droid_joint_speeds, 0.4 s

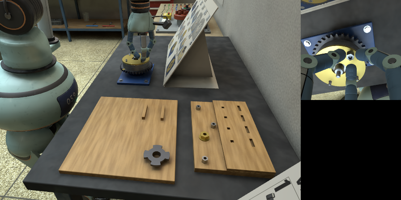R joints -15 10 130 -3 34 152, 328 91 955, -1 0 -100, -70 -71 1, 19, tips 0 -17 146, 15 8 146, -15 9 147. Torso joints 282. Base. Camera 443 -610 1246, -11 82 -57, 99 11 -3

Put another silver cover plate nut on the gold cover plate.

[0.34, 0.02, -0.14, 0.06, 0.12, -1.60, 0.87, 0.000, 0.000, 0.000, 0.000, 0.000, 0.000, 0.000, 0.000, 0.000, 0.000, 0.000, 0.000, 0.000]
